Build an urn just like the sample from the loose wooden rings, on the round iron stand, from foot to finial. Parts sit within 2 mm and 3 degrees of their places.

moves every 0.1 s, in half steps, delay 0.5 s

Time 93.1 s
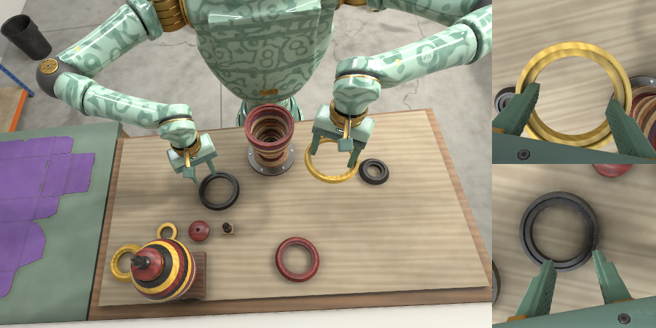C565 R453688326508598483409500459042e382622362 L532659325491598481410500545075e604605364

L421518558502506502500
L436516549
L452514536500504502500
L475508519
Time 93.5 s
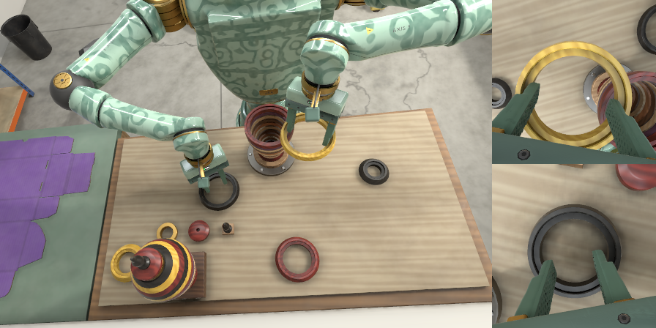C565 R458695322509598482410500457042e387626358 L517650336490598481413501549075e593595360

L492502508
L500498502500500500500
hold
hold
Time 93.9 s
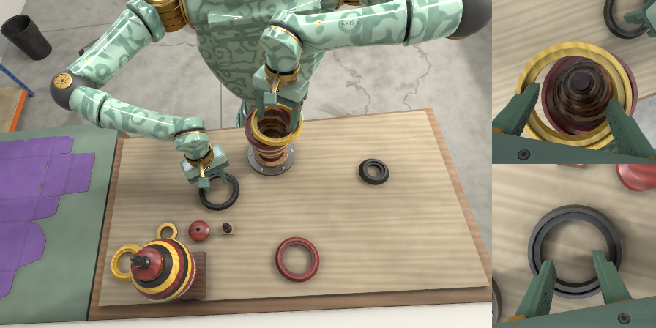C565 R458695322509598481410500457042e387626358 L501654348490598482415500552075e578592356

R500510498 L500506500
R502520496 L500514500
R502524494 L500514500
R502522496 L502510500
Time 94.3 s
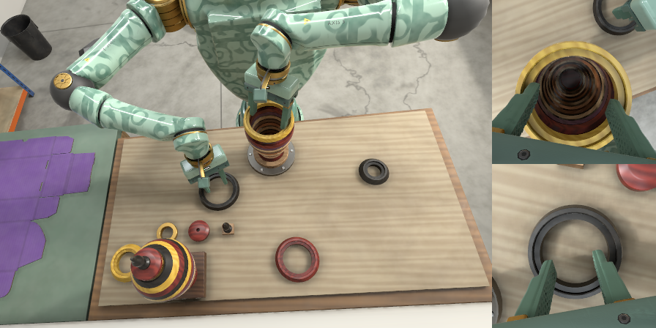C565 R458695322509598481410500457042e387626358 L498655350489598482415500553075e575591355

R502514498 L502508502
R502506500500500500519 L500508502
L500506502
R500500500500498500522 L500504500
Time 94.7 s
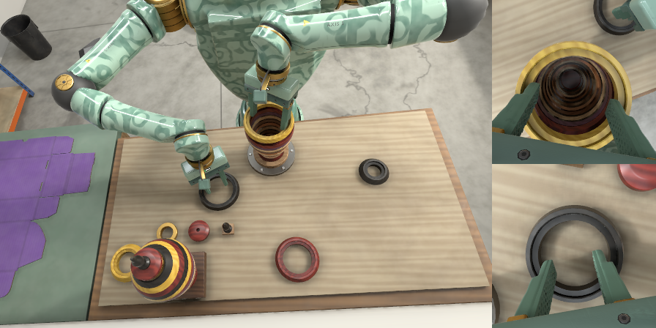C565 R458697322509598481410500457042e388627358 L498656350489598482415500553075e575592354

hold
R500500500500498500500
hold
hold
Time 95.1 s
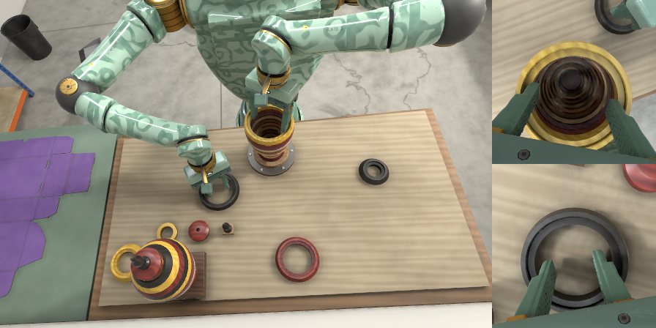C565 R459701321509598481410500457046e389629357 L498659350489598482415500553075e575594354

L500500500500500500490
L500500500500500500490
L500500502500500502490
L500500502500500502486
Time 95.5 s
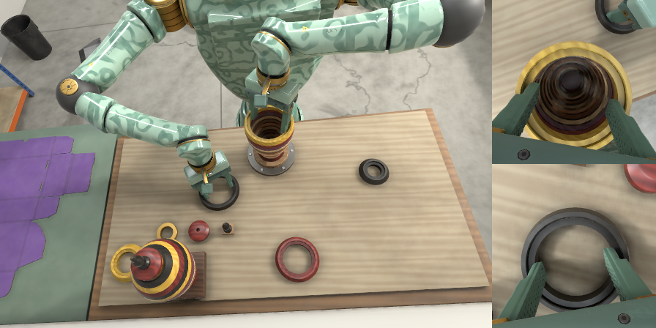C565 R459701321509598482410500456065e389629357 L498659350489598482415500553075e575594354

hold
hold
R500496502 L500494500
R500480502 L502476504
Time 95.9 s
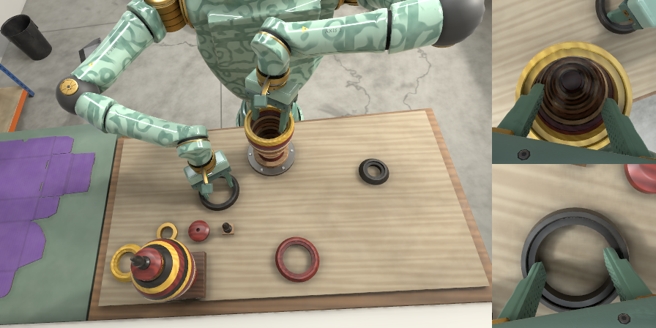C565 R459701321509598482411500455065e389629357 L498659350490598482415501553065e575594354

R500458500500498500500 L506456502
R502434502498496500500 L511450474498498500500
R504418504500496500500 L515456439e520500505
R506410504500496500500 L518468413496498502500e520516499
